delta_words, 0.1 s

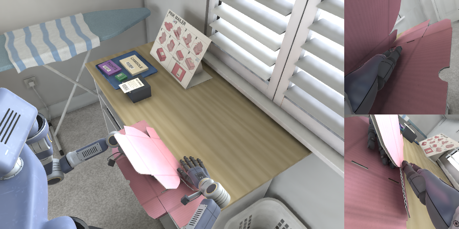R 73 1025 588, -9 97 23, -34 -25 91, 29, tips 54 105 73, 27 143 97, 5 154 102, -18 144 97, -40 123 85. L -93 1060 639, 31 92 -23, -88 37 29, 30, tips 56 -104 74, 27 -144 97, 5 -155 101, -17 -146 96, -41 -124 84. Base. Camera 1773, -1 72 69, 100 1 0

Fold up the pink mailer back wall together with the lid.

R left 4 down 6 near 2 ccw 1 open 3t507497501i500500500m500499501r500500501l500501500 L left 4 down 10 near 1 tipleft 3 close 4t500500500i500499499m499506507r500510510l500503503 B500500500
